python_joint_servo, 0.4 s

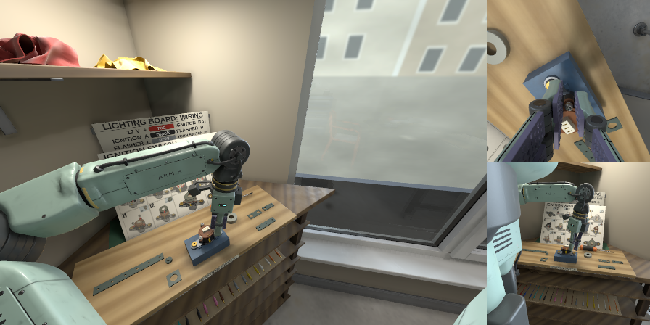R joints -40 115 69 122 -117 -102 28, 557 -139 103, 7 16 -98, -91 42 0, 12. Torso joints 586. Base. Camera 236 -44 484, 77 -43 -47, -48 -87 0
arm.servo_j([-0.690, 2.003, 1.208, 2.124, -2.044, -1.779, 0.480])
arm.gripper.move(0.012)
torso.move(0.586)
base.move(0.000, 0.000, 0.000)

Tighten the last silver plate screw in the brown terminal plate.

arm.servo_j([-0.695, 1.907, 1.133, 2.185, -1.969, -1.827, 0.834])
arm.gripper.move(0.008)
